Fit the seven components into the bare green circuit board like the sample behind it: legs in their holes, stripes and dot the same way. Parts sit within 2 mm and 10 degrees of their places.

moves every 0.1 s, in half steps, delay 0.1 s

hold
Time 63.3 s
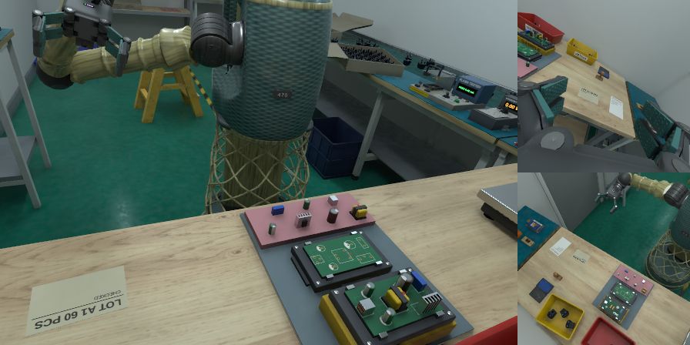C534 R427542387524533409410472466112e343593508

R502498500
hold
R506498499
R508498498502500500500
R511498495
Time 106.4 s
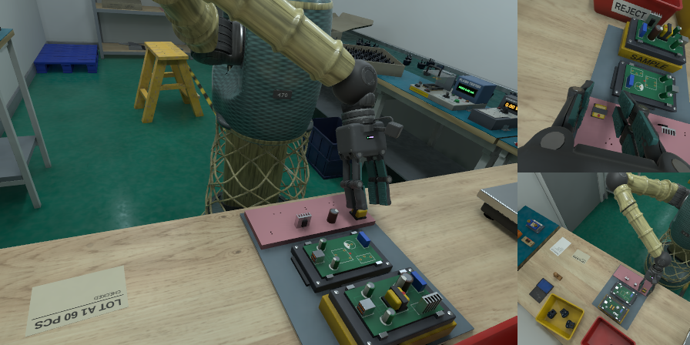C534 R564592370521581445407500464044e445491404

R500512500
R500514502
R500512502
R500508500
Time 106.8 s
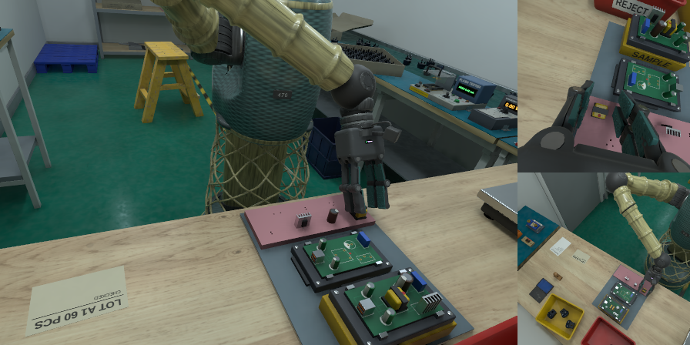C534 R564595370521581445407500464044e446492403

R500504500
hold
hold
R500500500500500500492
hold
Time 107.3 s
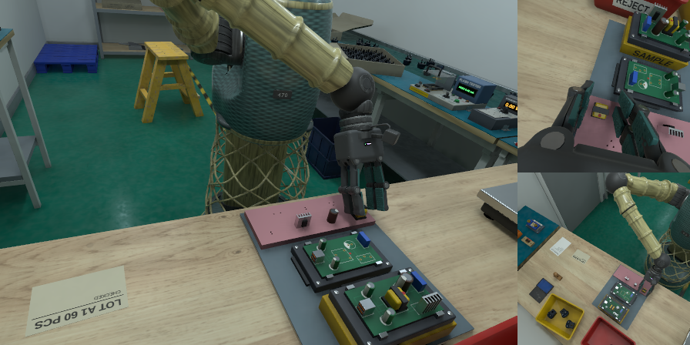C534 R564595370521581445407500464042e446492402

hold
hold
R502500501500500500464
hold
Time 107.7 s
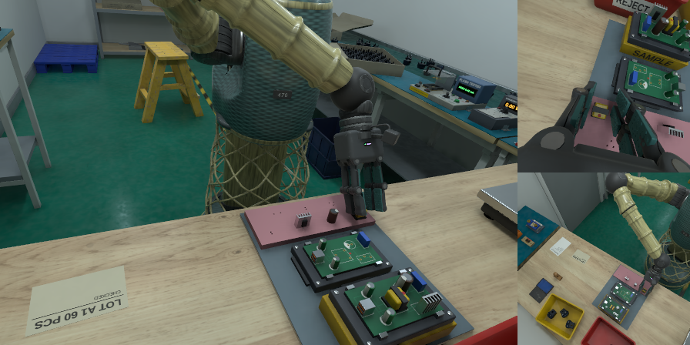C534 R564595370521581445407500464026e446492402

R500500500
hold
R500500500
hold
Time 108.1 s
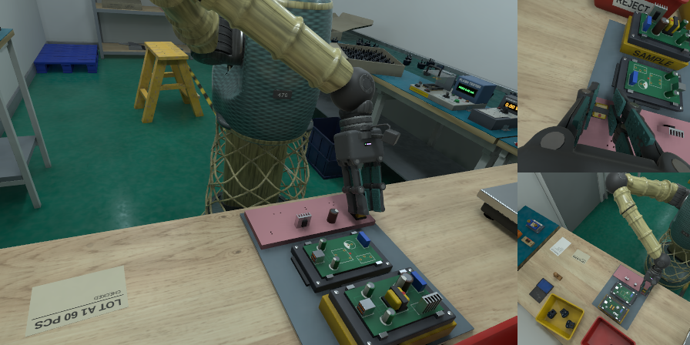C534 R564595370521581445407500464026e446492402

hold
R500488500
R500474498500504500500
R493464487500522500500
R483464475500542500500e525480508
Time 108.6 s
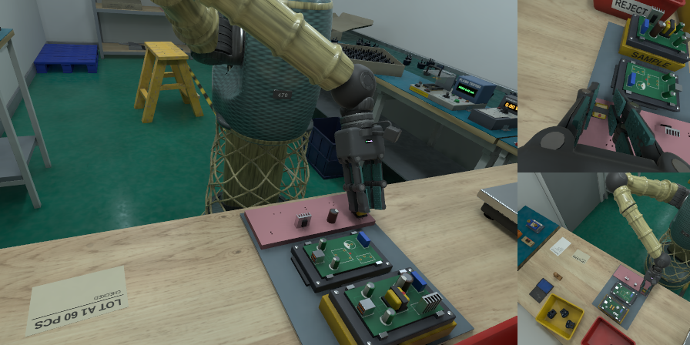C534 R563592369519581445406500467026e446490404

R478470464500558500500e542482504
R474478457499570502500e556482502
R473482453499576502500e564488500
R473488451500576502500e565494498
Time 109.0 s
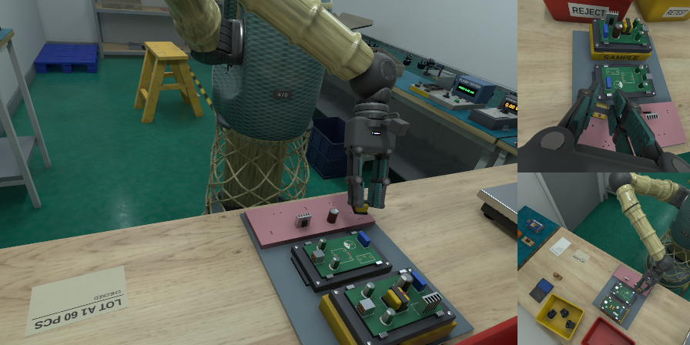C534 R558586361494581442401500511026e456487404

R471490450500576500500e563500494
R469494450498576500500e557510489
R471498450499576502500
R471500450500574502500
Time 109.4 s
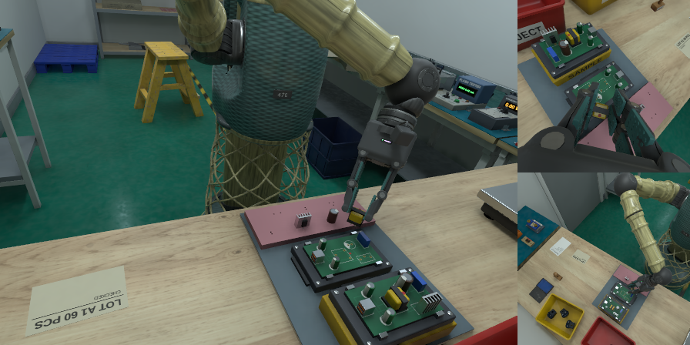C534 R551584349461581457427500568026e468488402

R474504455500566500500
R478508462498554500500
R483512475498538500500
R490516486500522500500
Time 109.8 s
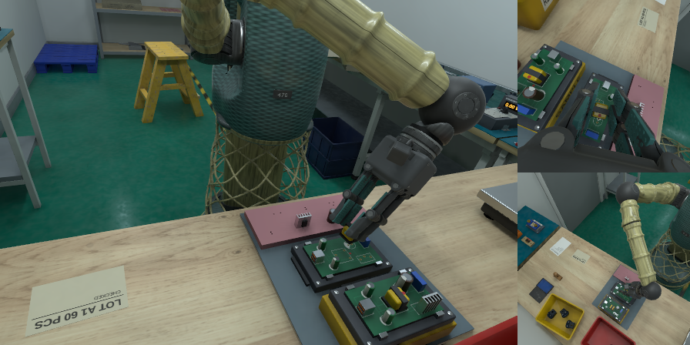C534 R546586341447581475458500591026e475494399

R496516493500510500500
R500514498
R500512500
R500508502
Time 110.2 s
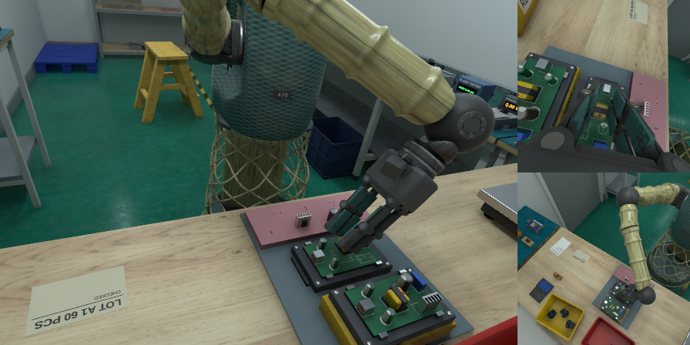C534 R545589340446581479464500593026e476496398

R500504500
hold
hold
hold
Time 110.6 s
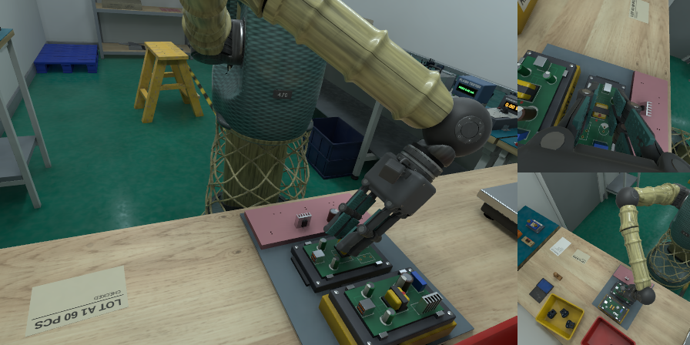C534 R545590340446581479464500593026e476496398

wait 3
R500506502
R500510502
R500510502
R500506502
R500504502
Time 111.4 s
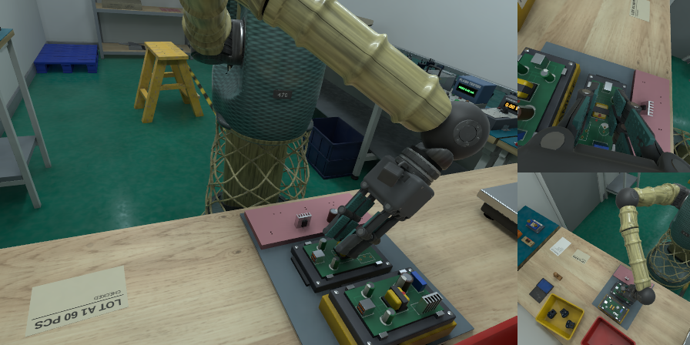C534 R545592340446581479464500593026e476497398

R500504500
R500506500
R500508500
hold
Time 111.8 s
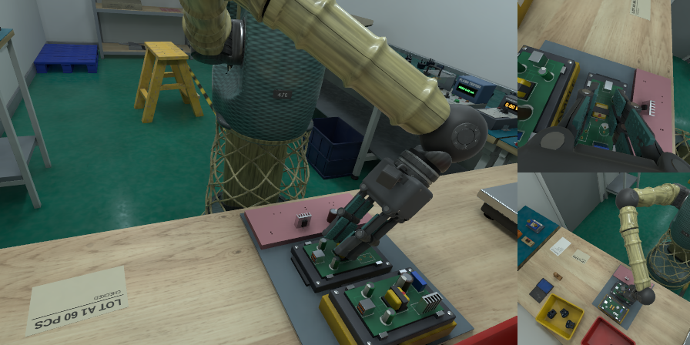C534 R545593340446581479464500593026e476498397

hold
R500504500500500500510
R500504500500500500506
hold
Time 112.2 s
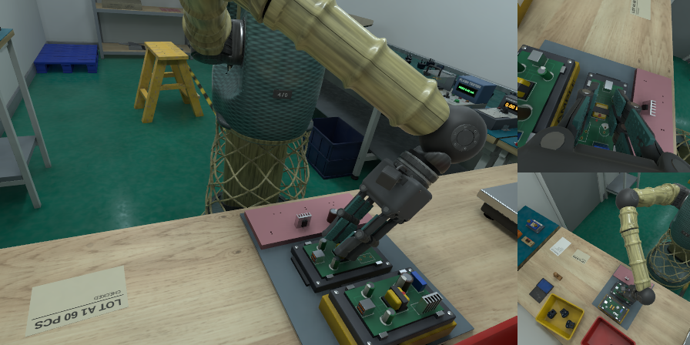C534 R545593340446581479464500593032e476498397

hold
hold
hold
hold
R500486500
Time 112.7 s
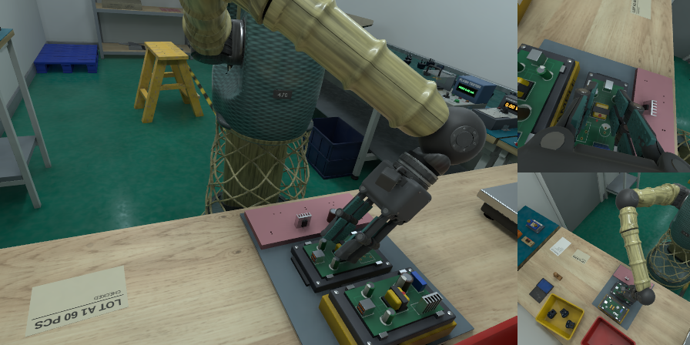C534 R545593340446581479464500593032e476498397

R500468502
R494444510
R485430520
R461444549e446458522
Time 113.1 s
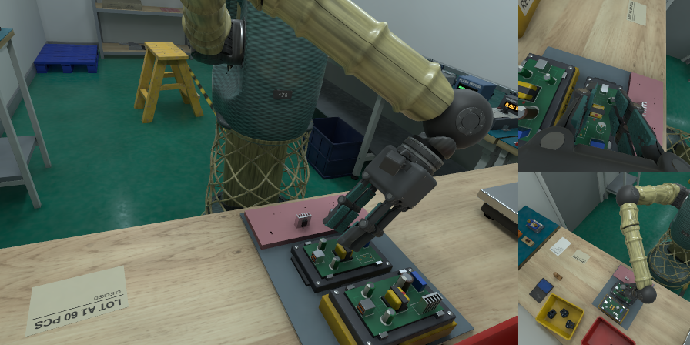C534 R543581343446581478464501593032e473492401

R439474576
R437508578
R450532562
R473540538
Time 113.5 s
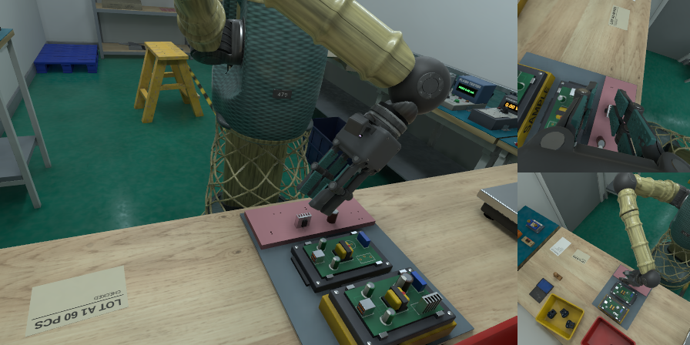C534 R532583357446581478463501593032e460486404

R488538518
R495528505
R499520502
R500512502
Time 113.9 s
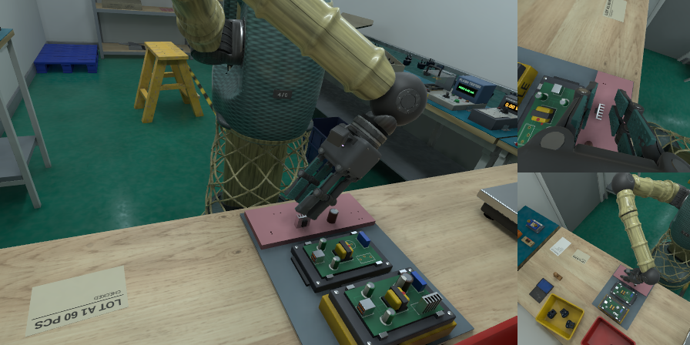C534 R530589359446581479464500593032e459488403

R500508500
hold
hold
hold
hold
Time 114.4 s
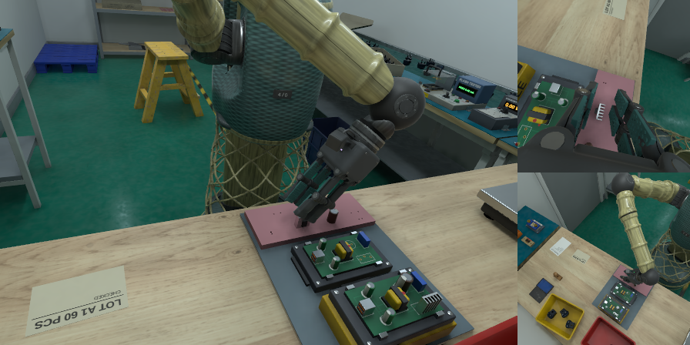C534 R530590359446581479464500593032e459488403

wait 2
R500504502
R502508501
R502512500
R500514500
R500512500
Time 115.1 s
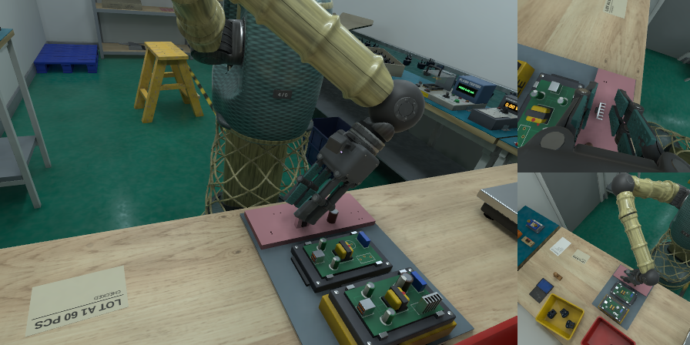C534 R530592359446581479464500593032e460489402

R500508500
R500504502
R500502502
hold
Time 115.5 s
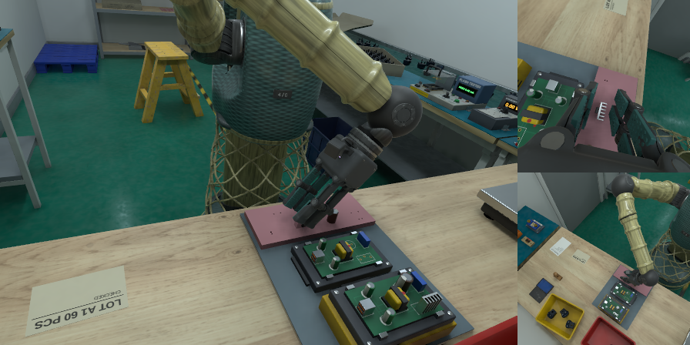C534 R530594359446581479464500593032e460490402

R500500500500500500492
hold
R500500500
hold
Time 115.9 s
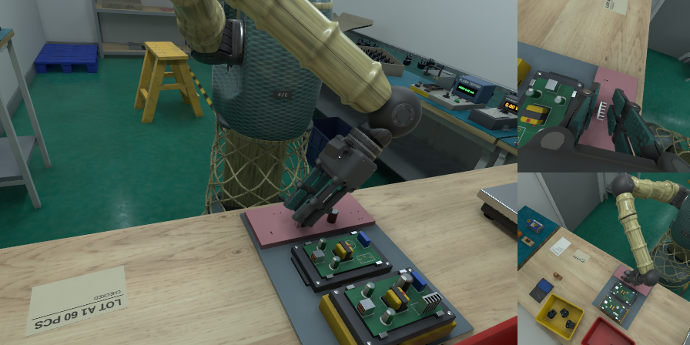C534 R530594359446581479464500593024e460490402

R502500500500500500476
hold
hold
hold
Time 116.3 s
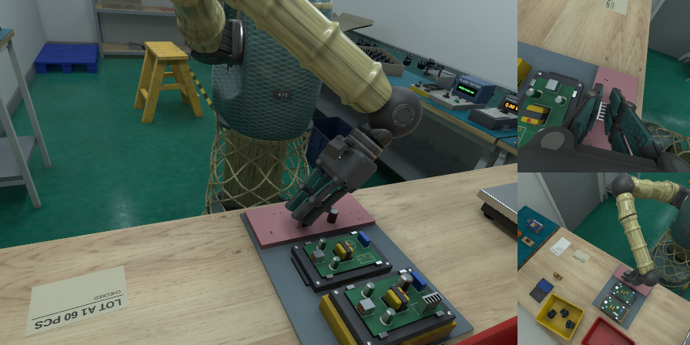C534 R530594359446581479464500593014e460490402

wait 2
R500490500500498500500
R502480500500492500500
R510474498500474500500e484488510
R515474496500454500500e476486512
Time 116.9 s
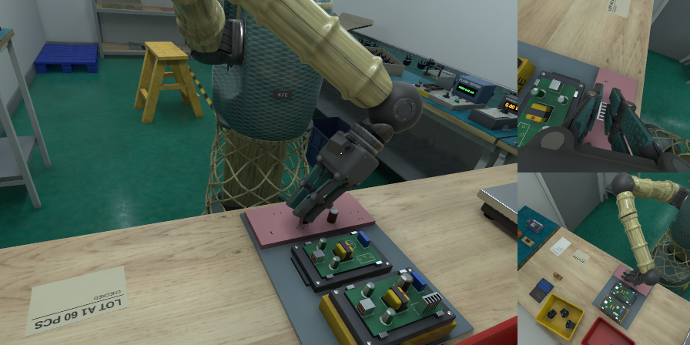C534 R532590359449581472452500587014e459488403

R519476493498438500500e467482515
R523478492498426500500
R525482492500422500500
R524484490500420498500
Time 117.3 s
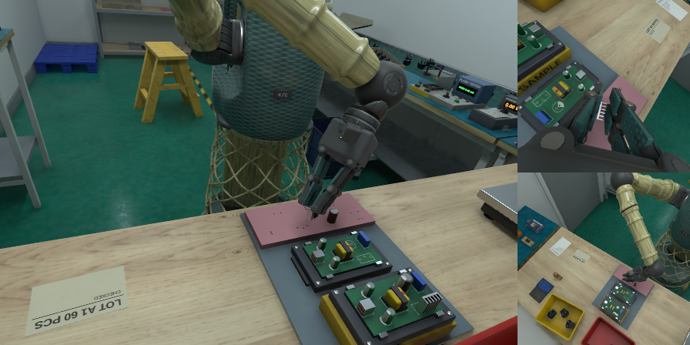C534 R536586357467581451417500556014e450485406

R524486488500420498500
R522488488500420500500
R523490486500420500500
R523490484500420498500
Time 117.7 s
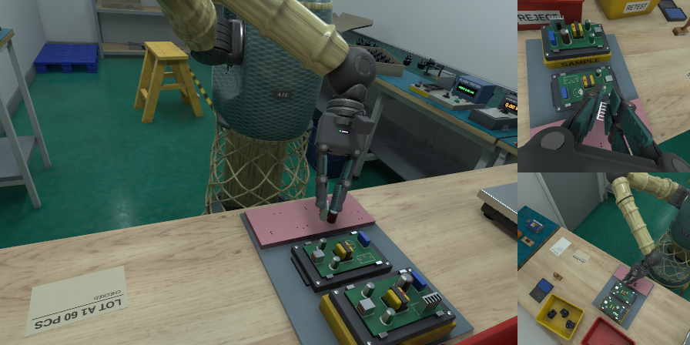C534 R542583354503581441400499493014e434487409

R523492484501420498500
R522492482501422498500
R520494482500428498500e444530508
R519496485500434500500e458526505
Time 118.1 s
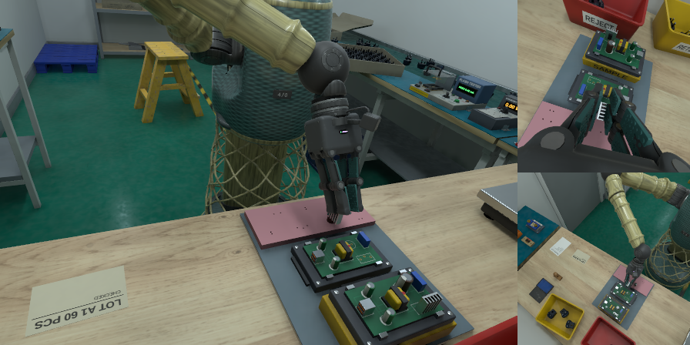C534 R546582351534581452419499441014e420493411

R519496485500438500500e466534496
R519498485501442498500e470548487
R518498483501444498500e472562480
R518498483500444500500e478576472
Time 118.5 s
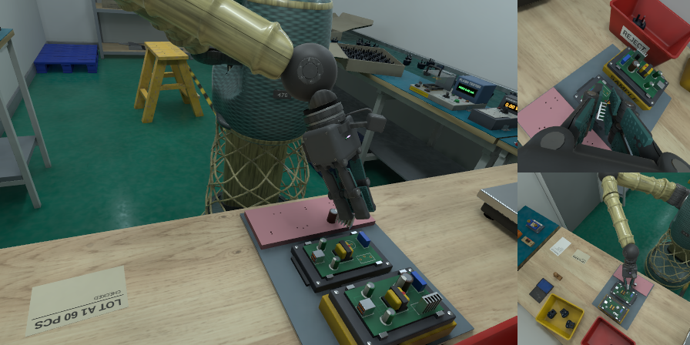C534 R550581347551581470451499413014e413503408

R518500483500444500500e488582468
R521502484500444500500
R523502484500440500500
R525504483500434500500
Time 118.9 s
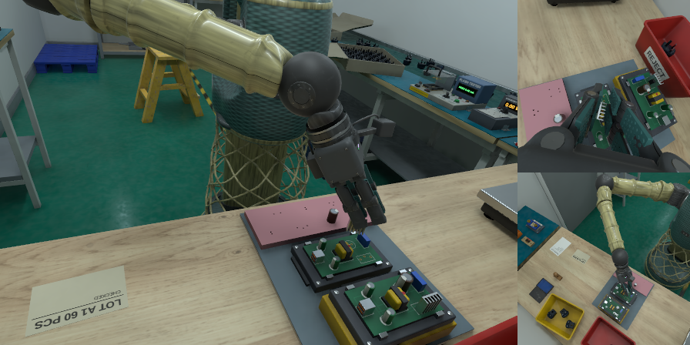C534 R555581344558582495492499400014e413520401

R525508483500434500500
R523514484500442500500
R519516487500454498500
R514518492500470500500
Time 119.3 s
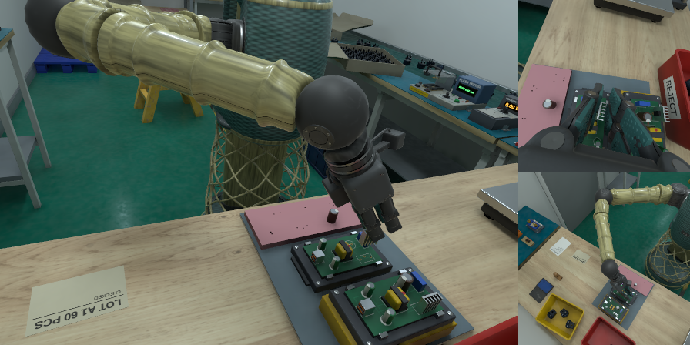C534 R559584341556581518531499405014e423533393

R507518496500484500500
R502518500
R500514502
R500512502
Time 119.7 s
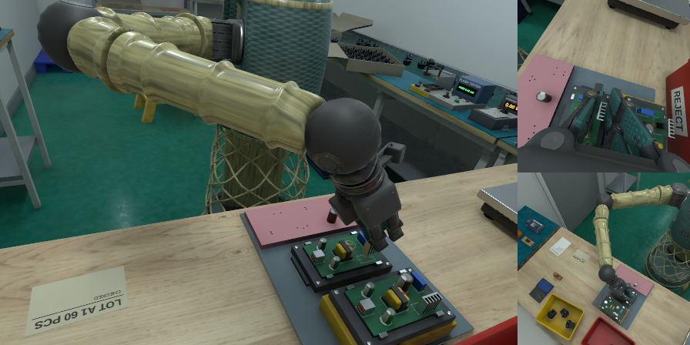C534 R559588340555581520535499407014e425536392

hold
hold
R500500500
hold
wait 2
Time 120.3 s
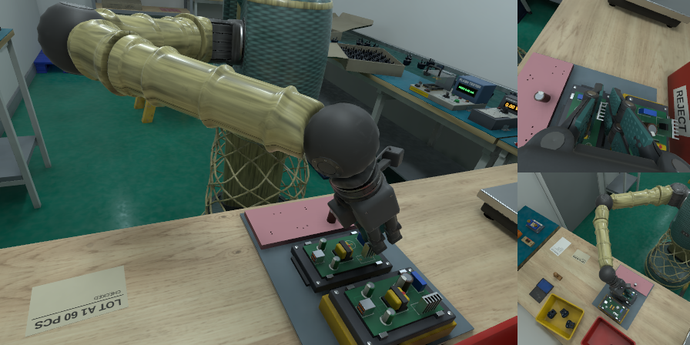C534 R559588340555581520535499406014e425537392

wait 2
R502506500
R502512501
R500512502
R500506500
R500504500
